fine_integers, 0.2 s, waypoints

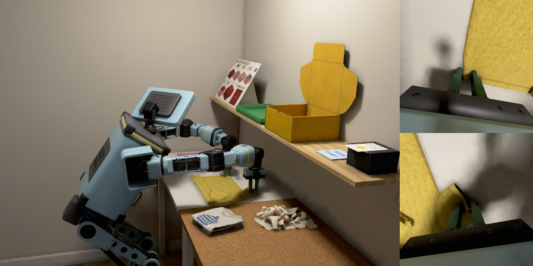R 681 -149 814, -1 0 -100, 100 0 -1, 21. L 617 103 814, -1 0 -100, -100 1 1, 21. Base. Camera -86 -1941 1636, 24 94 -25, 97 -25 1
68130,-14930,81400,-22164,-22233,112,2123,61743,10320,81420,22085,-22274,-76,2066,0,0,0

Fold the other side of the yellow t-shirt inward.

67890,-14968,81106,-22166,-22229,132,1926,61453,10395,81226,22087,-22276,-79,1825,-12,1,0
